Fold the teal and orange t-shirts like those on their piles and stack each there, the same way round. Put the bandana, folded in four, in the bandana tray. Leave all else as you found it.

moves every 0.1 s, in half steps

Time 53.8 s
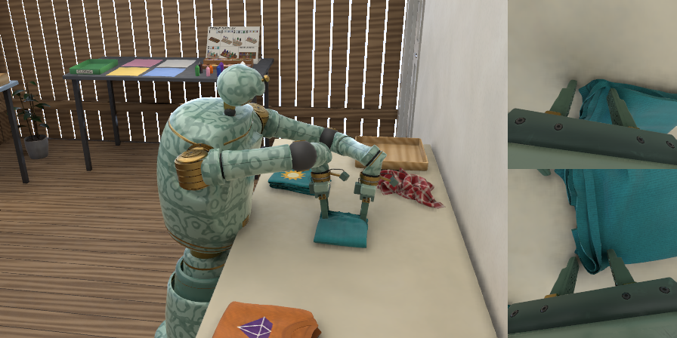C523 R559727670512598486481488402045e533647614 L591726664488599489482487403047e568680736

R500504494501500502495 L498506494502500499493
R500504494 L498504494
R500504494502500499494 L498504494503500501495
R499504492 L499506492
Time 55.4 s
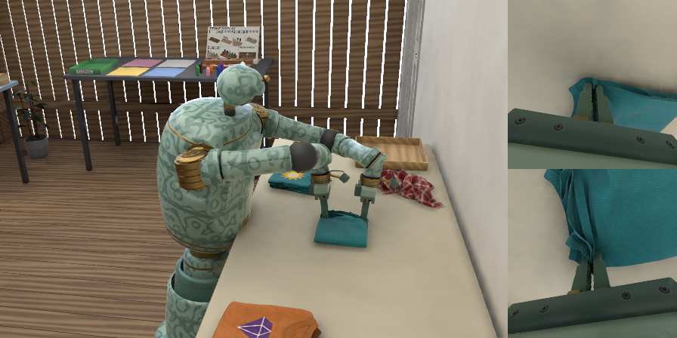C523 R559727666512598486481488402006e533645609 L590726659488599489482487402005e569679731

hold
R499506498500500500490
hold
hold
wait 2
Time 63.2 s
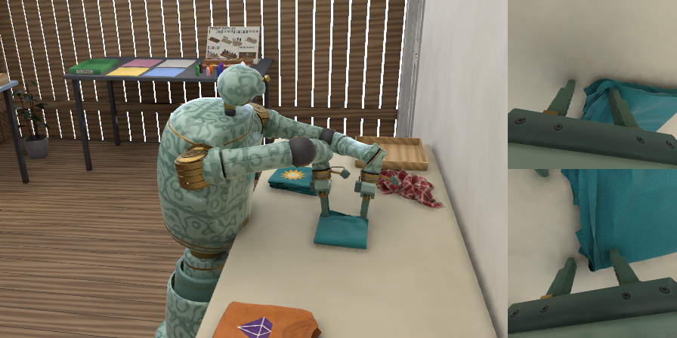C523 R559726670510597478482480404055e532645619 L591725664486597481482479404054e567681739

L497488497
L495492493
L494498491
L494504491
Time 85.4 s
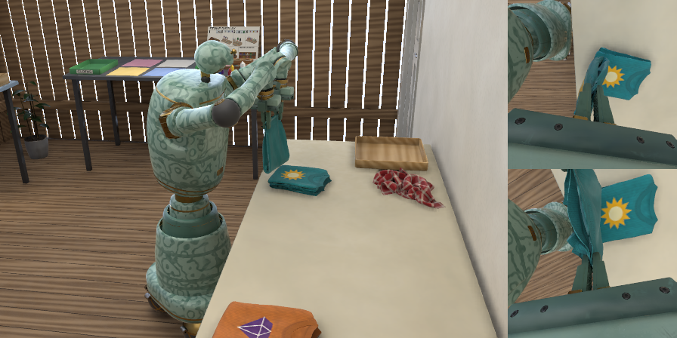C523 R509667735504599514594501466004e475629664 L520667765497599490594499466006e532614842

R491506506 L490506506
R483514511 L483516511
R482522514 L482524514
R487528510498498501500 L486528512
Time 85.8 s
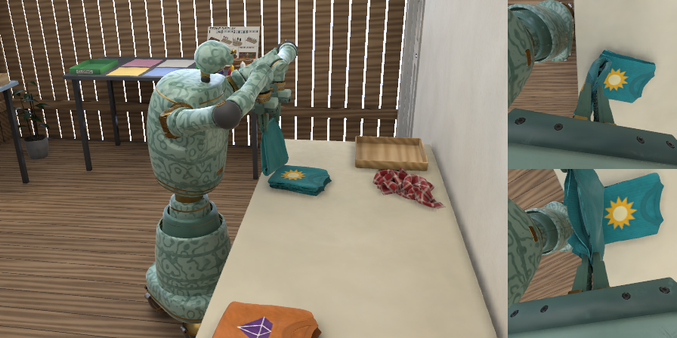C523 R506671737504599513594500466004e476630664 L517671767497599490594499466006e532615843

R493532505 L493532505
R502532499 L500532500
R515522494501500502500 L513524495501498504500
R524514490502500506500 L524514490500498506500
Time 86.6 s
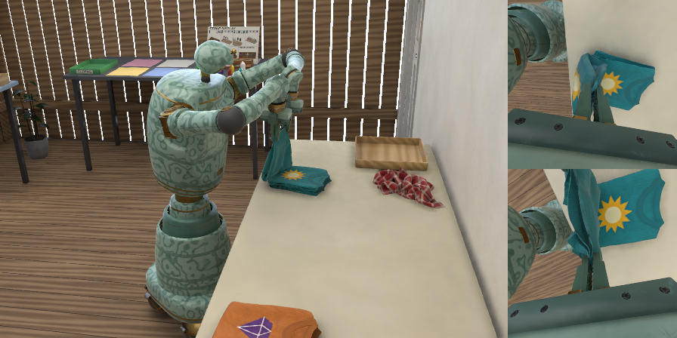C523 R518679733496599516594509467004e479635665 L528680763489599493594508466006e537623840

R545518484503500507500 L545520482504500509500
R543522485504500509500 L543524485504500509500
R543528483504500509500 L543528485504500509500
R543532483504500509500 L541532484504500509500
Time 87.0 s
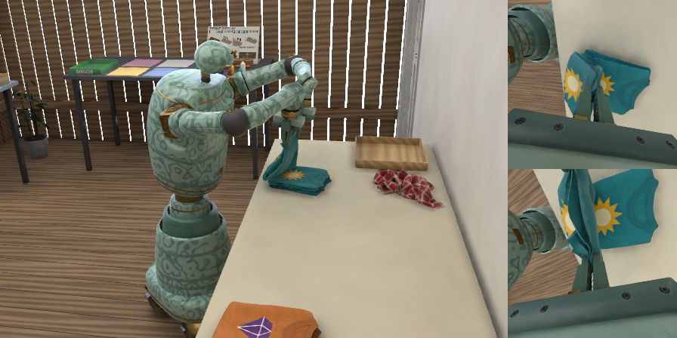C523 R527685729489598518593517467004e482638668 L538685759481598496593516466006e539629834

R541532484504500509500 L539534484504500509500
R540534486504500509500 L539534484502498510500
R538534487504500509500 L537536485502498510500
R536538488504500511500 L535540486504500509500
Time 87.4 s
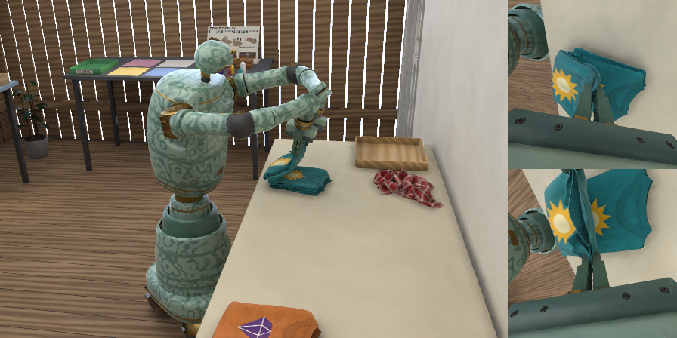C523 R536693726481596521591525467004e487642672 L547693756473596498591525467006e541636827

R535540486504500509500 L535542486504500509500
R533542487504500509500 L533542487504500509500
R530540488504500509500 L530540488504500509500
R526538490504500509500 L526540490503500507500
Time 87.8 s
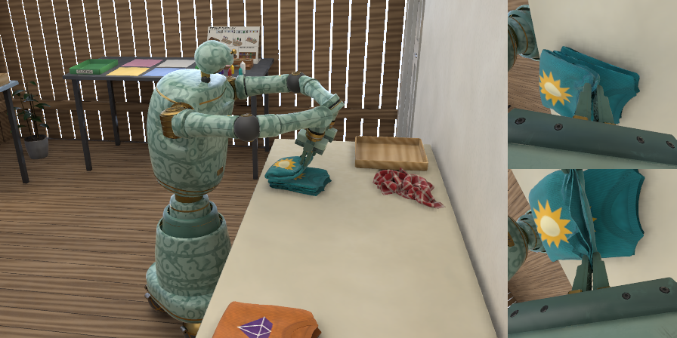C523 R543702723473593524589534468004e492646679 L554703753465594501589533468006e542644819

R522538491503500507500 L522538491503500507490e497544465
R520538492503500507500 L520538492503500507500e494550464
R519536493503500507500 L519538493503500507500e491548462
R517534493503500507500 L517536493503500507500e487544462
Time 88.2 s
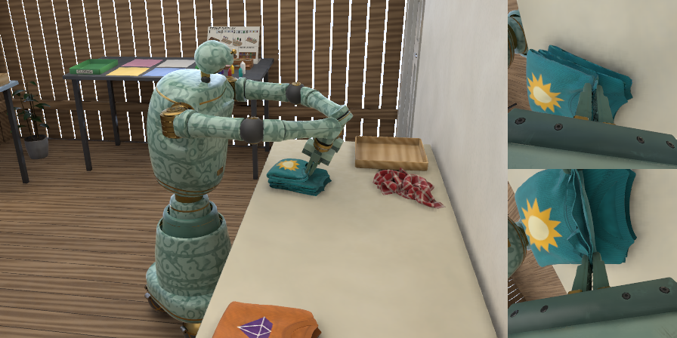C523 R548710721467591526586540469004e496651686 L559711751459591503586540469005e541654810

R511528496502500506500 L511526496502500506500e489534468
R507518497501500504500 L506518498e494522479
L502510499502500499500
hold
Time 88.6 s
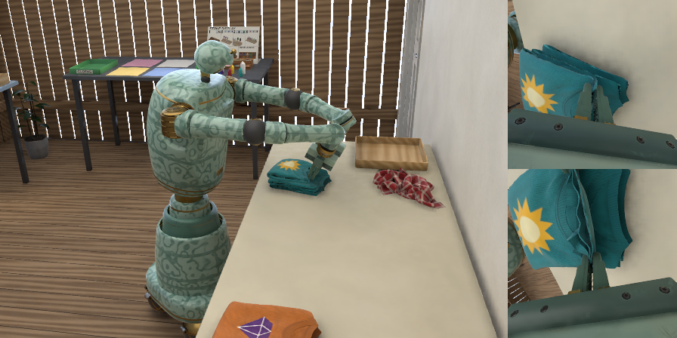C523 R549714721465590527585542469004e498654692 L560714751457590504585542469005e539659805

hold
hold
hold
R502498499499500498500 L502504499499500498500
R506498498499500496500 L506504498498498494500
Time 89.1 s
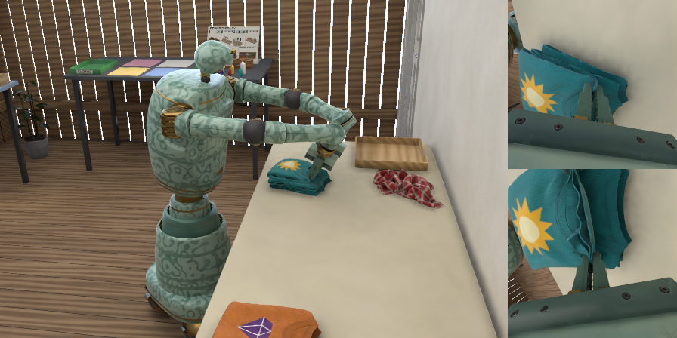C523 R550714721466590527586541469004e498654691 L560714750457590504585541469005e539659805

R508498499497500493500 L507502497498498490500e503508514
R510496498496500491500 L509502496497500488500e504510516
R509496496497500493500 L509502496498500490500
R507498495498500494510 L510502498496500491510
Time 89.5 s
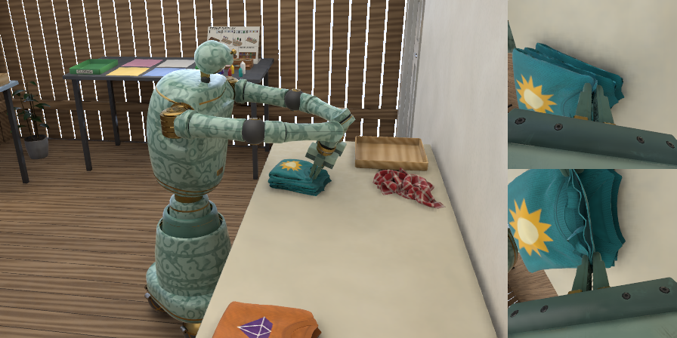C523 R552713720472593525588536468004e497653690 L562714750463593502588536469007e539660807

R505500496497500493504 L508502499496500489503
R504500499495500487514 L506500498494500485503
R506498498493500481500 L505496496494500479500
R507498497491500478505 L507498497490500476508
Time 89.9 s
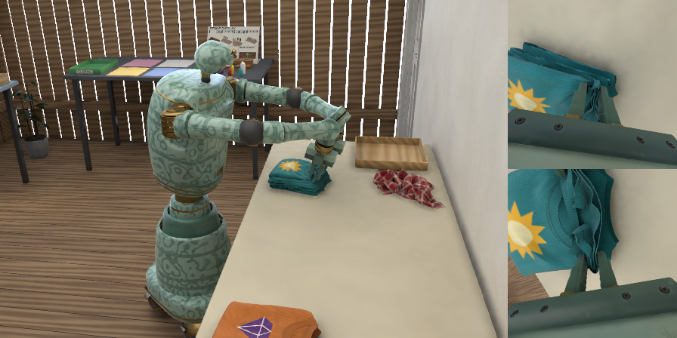C523 R553713719482596521591524467024e495653685 L564714749475597498592523467024e541660812

R507498497492500480500 L507498497492500480500
R506498498494500485500 L506498498494500485500
R509498496499500492500 L509498496496500491500
R515498494500500496500 L516500496
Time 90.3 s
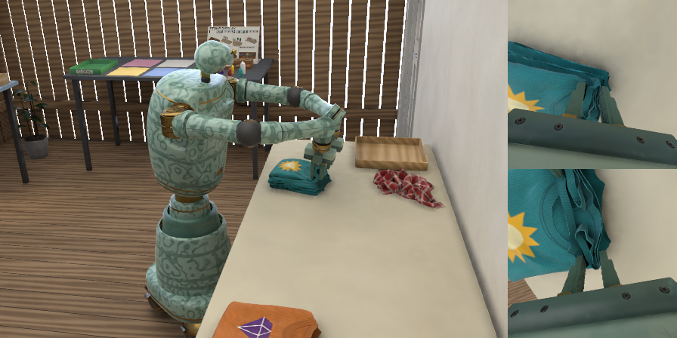C523 R555713719491598518593514467024e493652681 L566714748485599494593513466024e542660817

R519500494499500496500 L521500494499500496500
R522500491498500494500 L523500493498500494500
R524498490497500493500 L522500491498500494500
R525498492497500493500 L522498489498500494500
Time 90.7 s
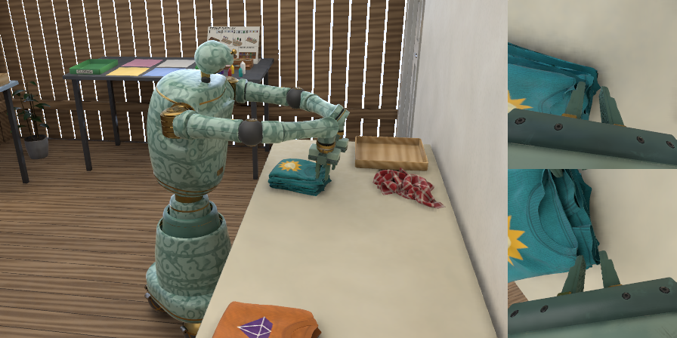C523 R560713717495599516594510466024e495652684 L571714747488599493594509466024e541660814

R521494494497500493500 L522494491497500493500
R519486494497500493500 L520484492496500491500
R517464493497500493500 L517462493496500491500
R515444494497500493500 L516446496498500490500
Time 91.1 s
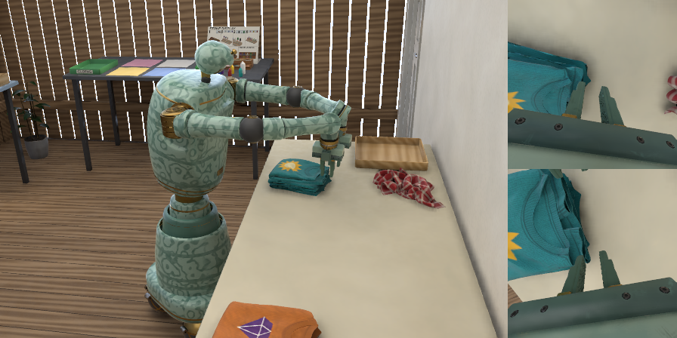C523 R565708715501599514594504466024e496650686 L576709745494599491594503466024e541658812

R509446496497500493500 L510448498499500492500
R506458498498500494500 L506458498
R502478499 L504478499499498498500
hold
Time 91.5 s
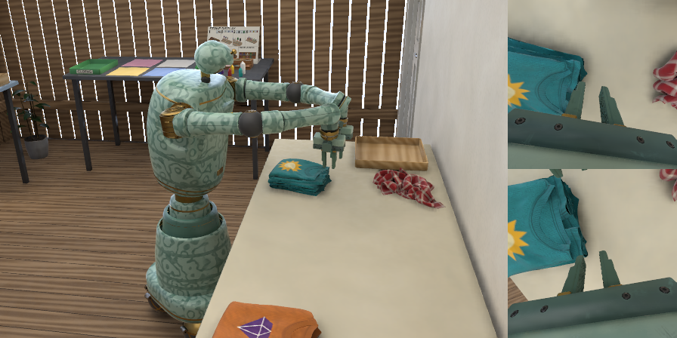C523 R566701715504599513594501466024e495645686 L577702745497600490594500467024e541653812

L498498501
R500498500 L498498501
hold
hold
hold
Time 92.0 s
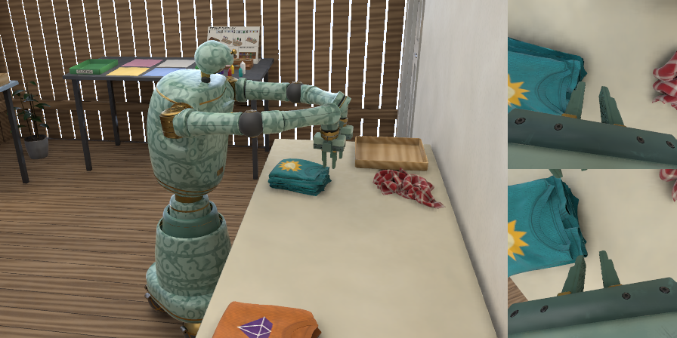C523 R566701715504599513594501466024e495645686 L577702745497600490594500467024e541653812

B500498500
B501495501
B503491501
B505487501
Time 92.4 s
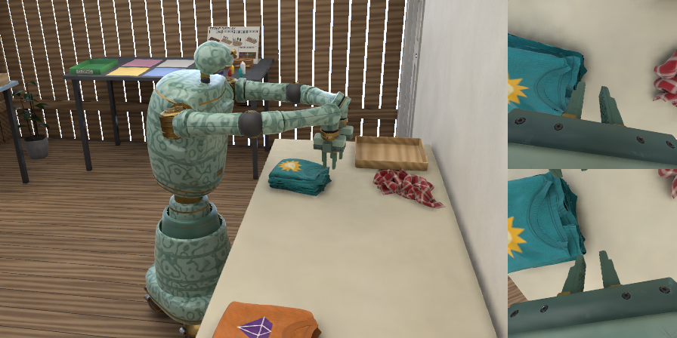C523 R566701712504599513594501466024e495645684 L577702742497599490594500467024e541653810

B506483502
B506479503
B507475503
B509472503
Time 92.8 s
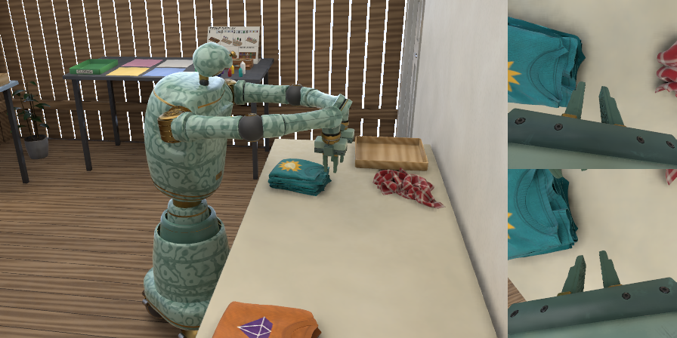C523 R566701703504599513594501467024e496645675 L577702733497599490595500468024e540653801

B510469504
B511465505
B512462505
B513458505
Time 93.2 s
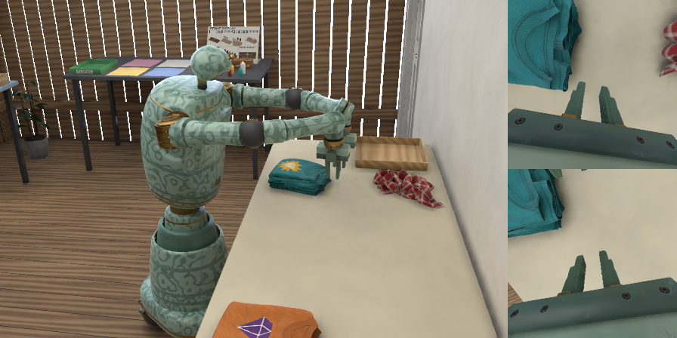C523 R567701689503599513595501468024e496645660 L577702719497599490595500469024e539653787

B514456505
B515453506
B515450506
B516448506
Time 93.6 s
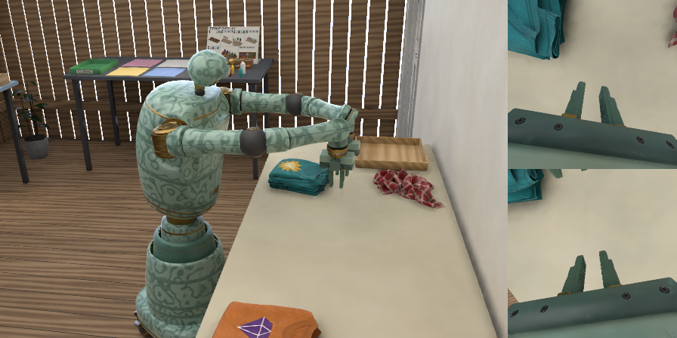C523 R568701670503599513595501470024e498645641 L577702700497599490596500471024e538653768

B517446506
B518444507
B518443507
B518441507
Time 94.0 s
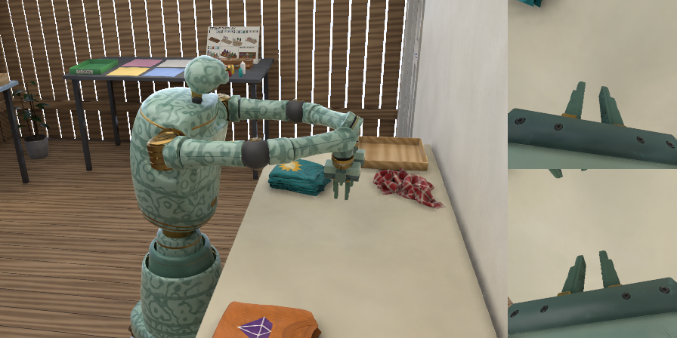C523 R569701647503599513596501472024e500645617 L578702677498599490596500473024e538653745

B519440507
B520439508
B520438508
B520437508
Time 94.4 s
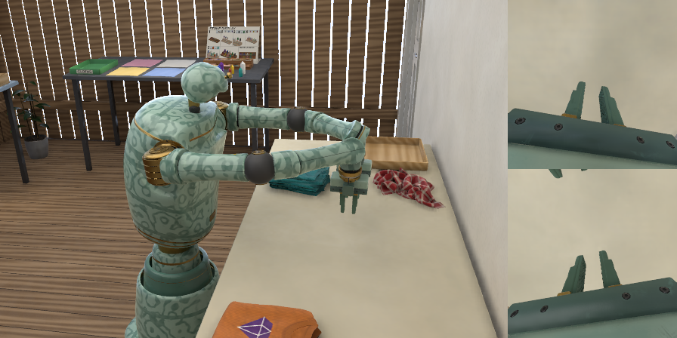C523 R571701622502599513597501474024e503645591 L579702653498599490597500475024e538653720

B519437507
B519437507
B520438508
B520438508
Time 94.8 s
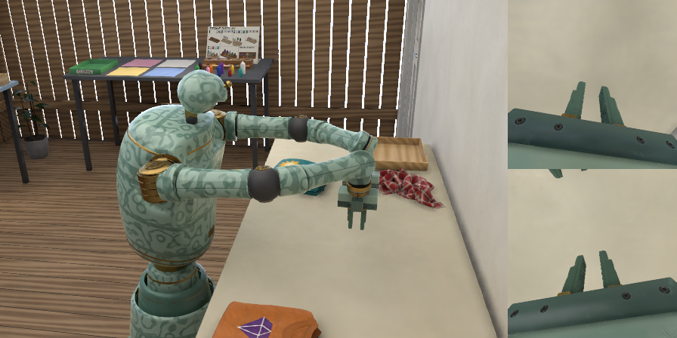C523 R574701597502599513597501477024e506645564 L581702628498600490597500477024e538653694

B519439507
B519440507
B519441507
B518442507
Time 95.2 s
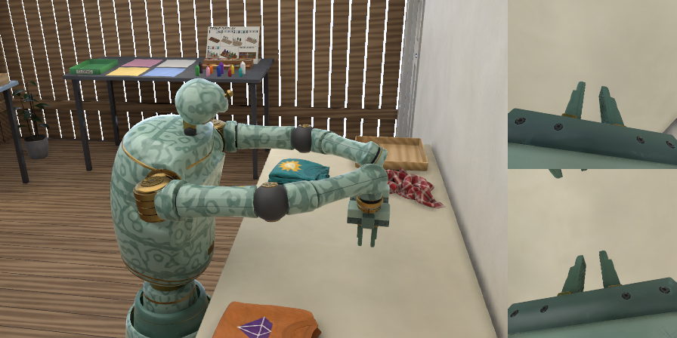C523 R577701573502599513598501479024e510645539 L584702604498599490598500479024e539653669

B517444507
B517446507
B517448507
B516451506
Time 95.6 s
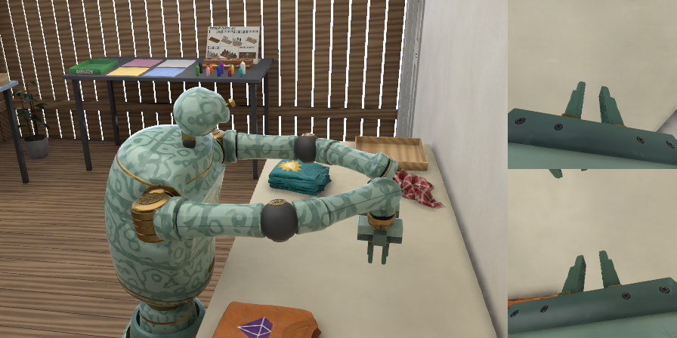C523 R580701552502599513598501481024e514645516 L586702583498600490598500481024e540653647

B515452505
B514455505
B513459505
B512462505
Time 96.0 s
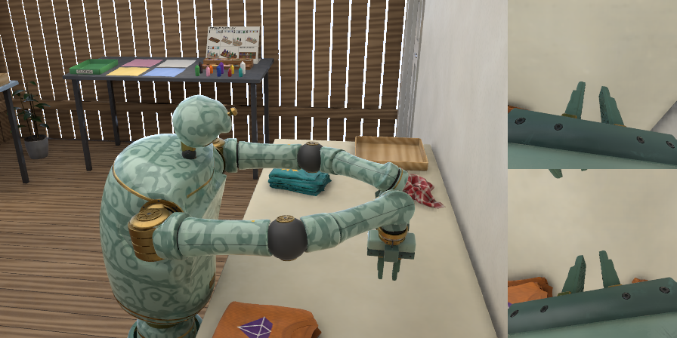C523 R583701535501599513598501482024e517645497 L589702566499600490599500483024e542653628

B511465505
B509468504
B508472503
B508476503
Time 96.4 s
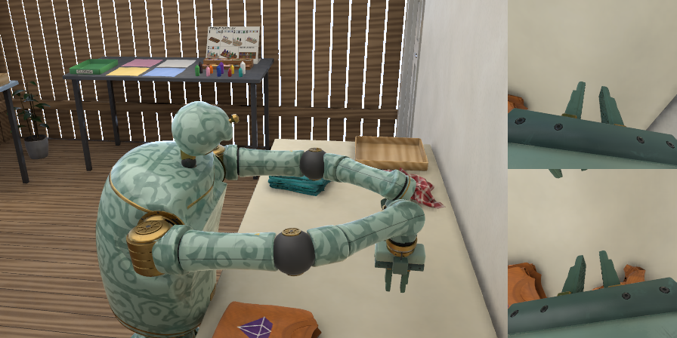C523 R585701523501599513599501483024e520645483 L590702554499600490599500484024e543653615

B507479503
B505482502
B504486501
B503490501
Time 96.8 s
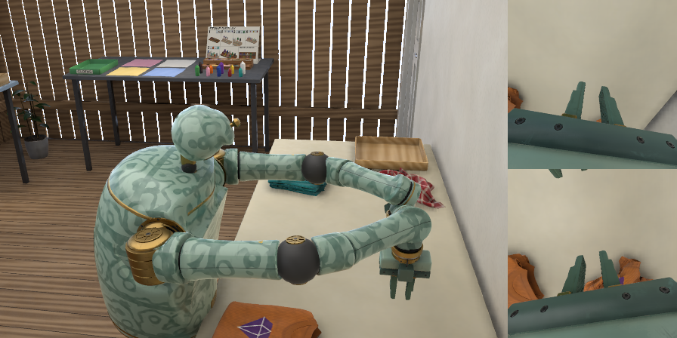C523 R586701516501599513599501484024e522645476 L591702547499600490599500485024e544653608

B502495501
hold
hold
hold
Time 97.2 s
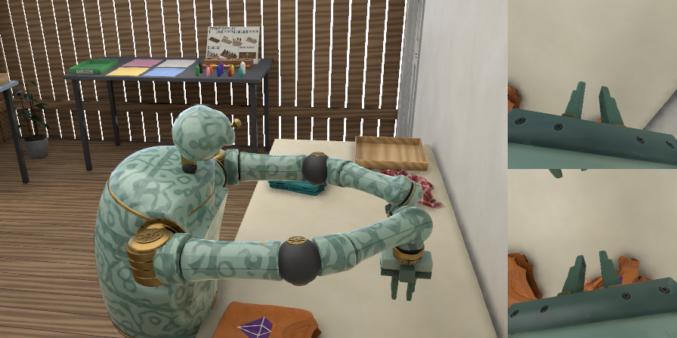C523 R587701516501599513599501484024e522645474 L592702547499599490599500485024e544653607

hold
hold
hold
R503494490499508498500
R507492480499516498504
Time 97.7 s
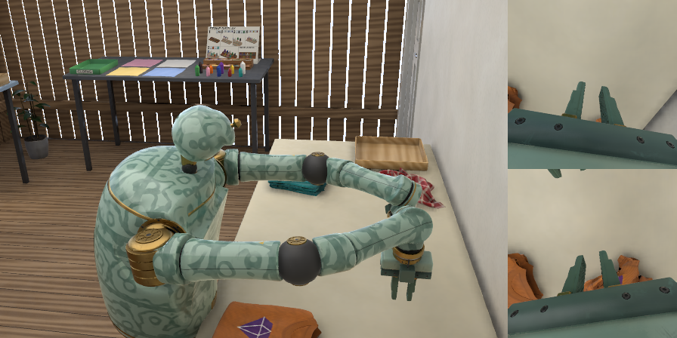C523 R587700515502599513598500482024e522645474 L592702547499599490599500485024e544653607

R512488471499524496500
R514488466498528494500
R515488462498532494500
R515488462498532494504
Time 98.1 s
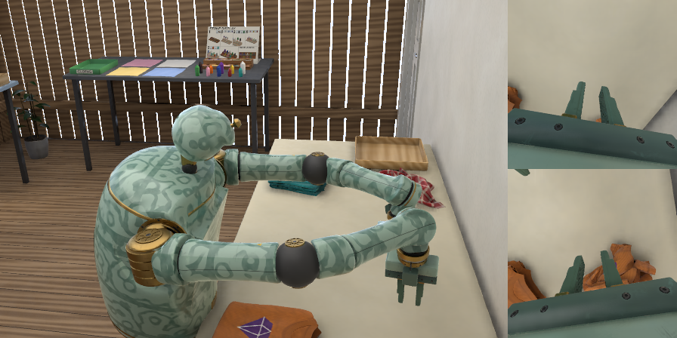C523 R590698508507599511593497462028e521644470 L592702547499599490599500485024e544653607

R516488464498532494500
R516492464498532494500
R514494466498532494500
R514494466498532494505
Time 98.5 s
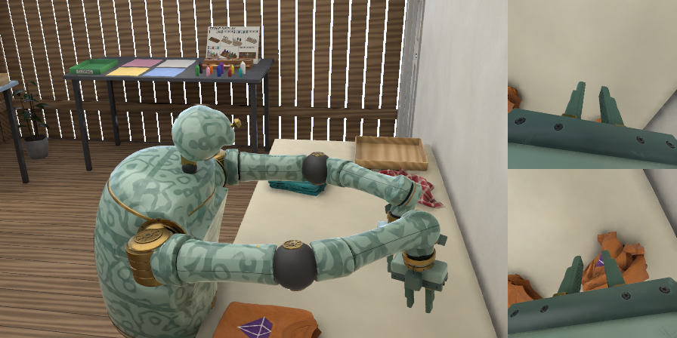C523 R594697500514599507581493441032e520643468 L592702547499599490599500485024e544653607

R514494466496532495500
R513494467496532495500
R513496469498532494500
R513498469498532494503
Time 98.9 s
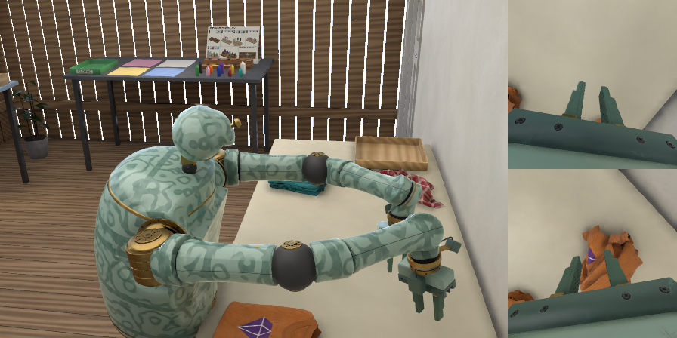C523 R597696493518598501564489424037e520643467 L592702547499599490599500485024e544653607

R513498469500530494500
R513498469502530495500
R512500471504532494500
R511502474506530493500
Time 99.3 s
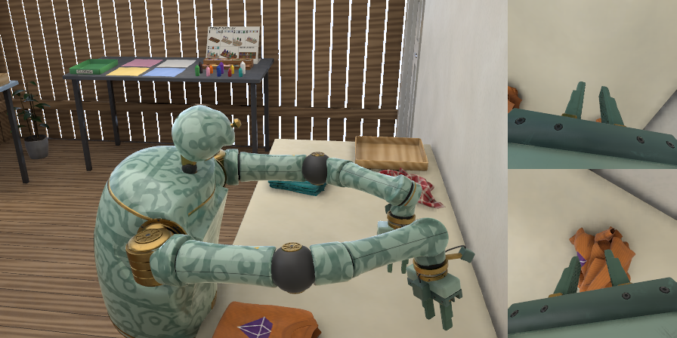C523 R601696486522598498543488411040e519644466 L592702547499600490599500485024e544653607

R512504471506530493500
R512504471507530491500
R513506473507530491500
R511508474508530493500
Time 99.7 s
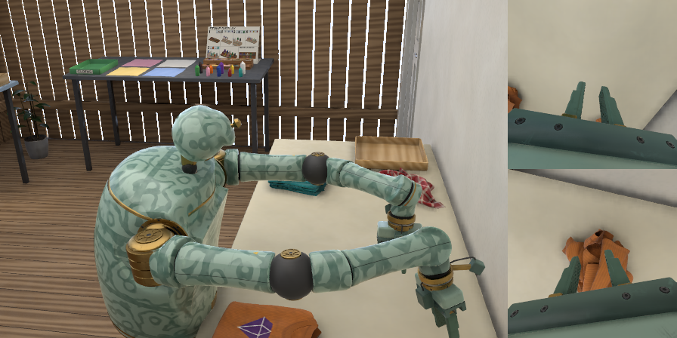C523 R604697480527596497521491403040e519646463 L592702547499600490599500485024e544653607

R511510474508530493500
R511510474508532493500
R510512477508530493500
R509514479508528493500
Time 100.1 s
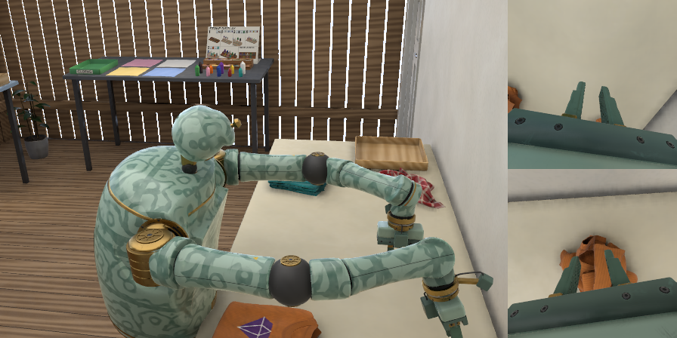C523 R606700475531595496498497400040e518648462 L592702547499599490599500485024e544653607

R509510484506524493500
R506506487502516495500
R502502495501508497500
hold
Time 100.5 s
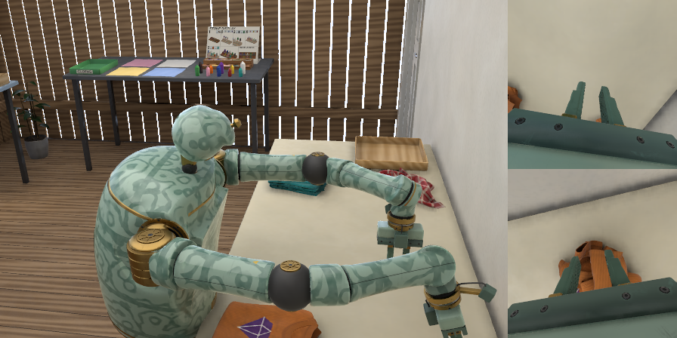C523 R608702472534594495485500401040e518650461 L592702547499600490599500485024e544653607

hold
hold
R497500510499506498500
R497502520499514496500
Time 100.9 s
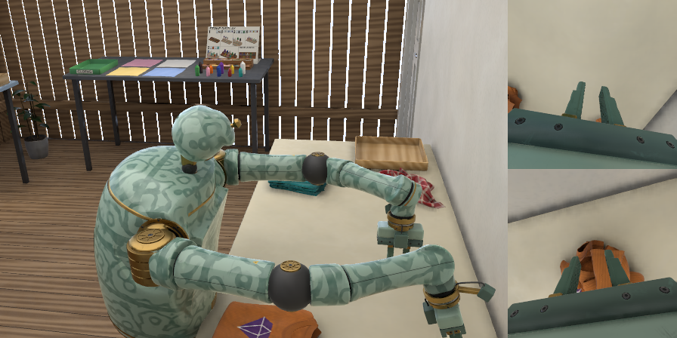C523 R608702473534594494481500402040e518650461 L592702547499600490599500485024e544653607

R500504528499522496500
R502504532500528494500
R501508530500530494500
R501510525500530494500
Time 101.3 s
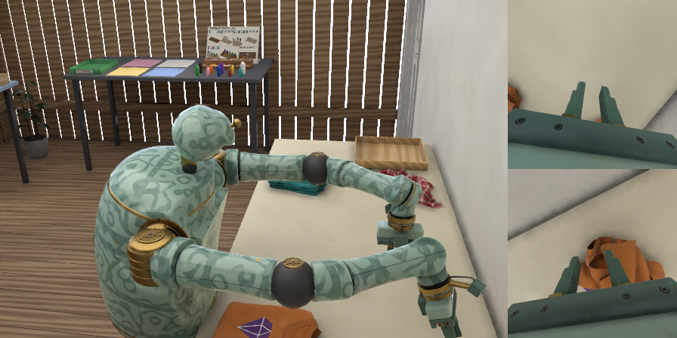C523 R608704480536592486462501408040e519651464 L592702547499600490599500485024e544653607

R501512519500530494500
R501512514498528494500
R503514507499520496500
R503516501499510498500
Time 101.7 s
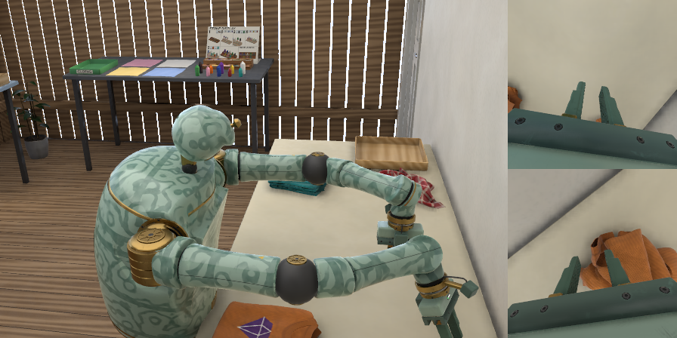C523 R609707482536591479446502416040e521652468 L592702547499600490599500485024e544653607

R506518498499504498500
R509522494
R510524494
R512524491
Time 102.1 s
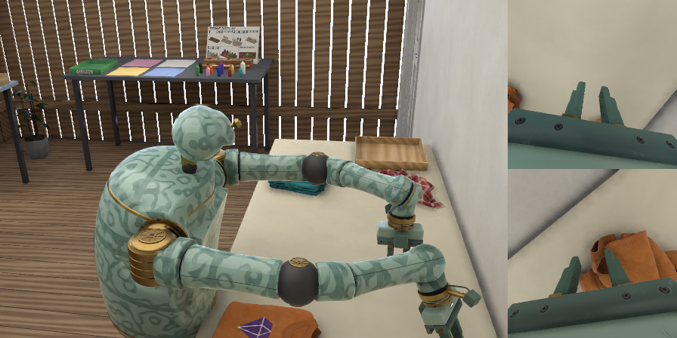C523 R611712481536591478445502417040e522655471 L592702547499600490599500485024e544653607

R510522494
R509514494
R503506497
hold
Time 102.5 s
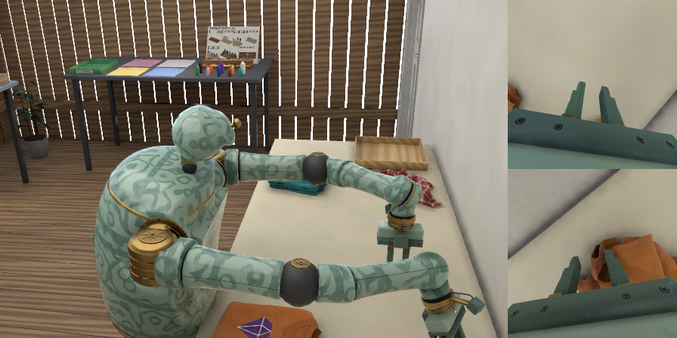C523 R612715480536591478445502416040e523658474 L592702547499600490599500485024e544653607

hold
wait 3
R500498500
R500496500
hold
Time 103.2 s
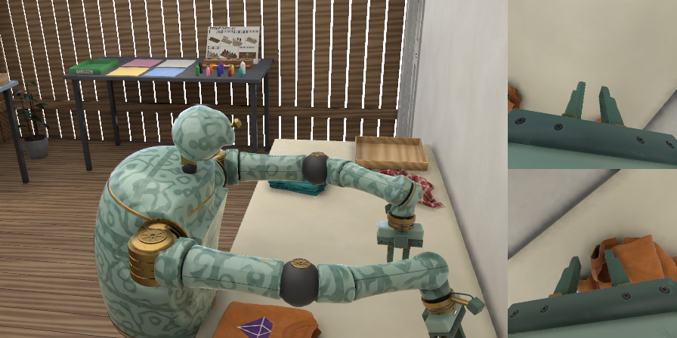C523 R613715480536590478445502416040e523658474 L592702547499600490599500485024e544653607

hold
hold
R499502498500500500494
R499506498502500499490
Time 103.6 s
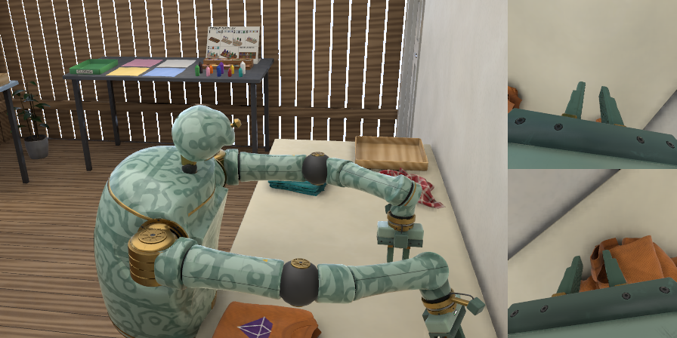C523 R613716479536591478445502416030e523658474 L592702547499599490599500485024e544653607

R497506499
R497504499
R498502501
hold
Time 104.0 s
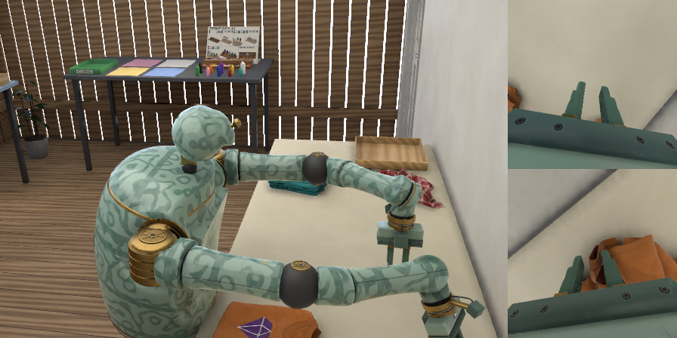C523 R612717479537591479445503416030e522659474 L592702547499599490599500485024e544653607

hold
hold
R498498501500500500470
hold
hold
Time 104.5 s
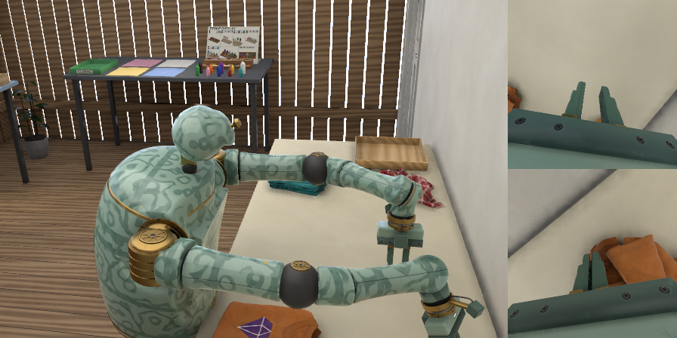C523 R612717479537591479445503416002e522659474 L592702547499600490599500485024e544653607

hold
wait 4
R496480501499498498500 L497492514496500501500
R494460502496494495500 L495484530494500500500
R489440504494490490500 L493478548490500502500
